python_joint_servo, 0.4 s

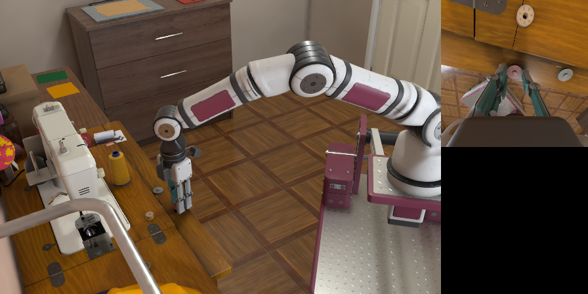R joints 59 57 -20 64 18 62 -48, 587 -623 27, -1 -1 -100, -52 -86 1, 28. Torso joints 254. Camera 1448 -226 795, -80 -25 -54, -27 96 -5
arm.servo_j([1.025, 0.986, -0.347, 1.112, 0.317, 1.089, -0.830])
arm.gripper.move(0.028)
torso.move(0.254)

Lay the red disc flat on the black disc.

arm.servo_j([1.025, 0.988, -0.347, 1.109, 0.317, 1.091, -0.830])
arm.gripper.move(0.042)
